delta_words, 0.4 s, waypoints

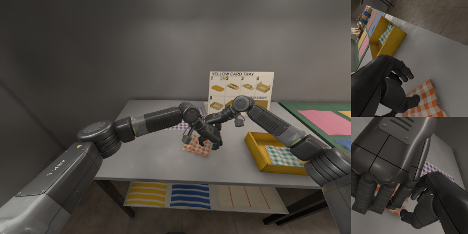R 178 456 431, 0 100 0, -95 0 30, 28, tips 15 26 124, 21 68 125, 4 70 125, -12 71 121, -27 73 109. L 154 457 353, 6 98 20, -95 0 31, 36, tips 15 -21 124, 21 -72 126, 4 -74 125, -13 -71 122, -27 -73 109. Base. Head 2 34. Camera 1355, 0 62 78, 100 0 0

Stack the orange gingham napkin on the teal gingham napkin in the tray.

R down 25 near 5 cw 1 open 3t500498500i500502500m500499500r500499500l500500500 L down 25 cw 1 close 23t501488498i500507499m500504499r500500500l500500500 B500500500 E499500
